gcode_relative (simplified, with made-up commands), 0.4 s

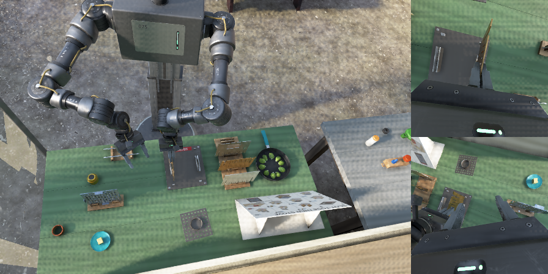R 574 -55 318, 43 38 -82, 66 -75 0, 70. L 487 81 151, 42 9 -91, 19 -98 -1, 2. Base. Camera 1062 110 1460, -48 9 -87, -1 99 11

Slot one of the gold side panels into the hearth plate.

T2 G91 G1 X0.1 Y-0.2 Z-20.2 A0.0 B0.0 C0.0 S0.0
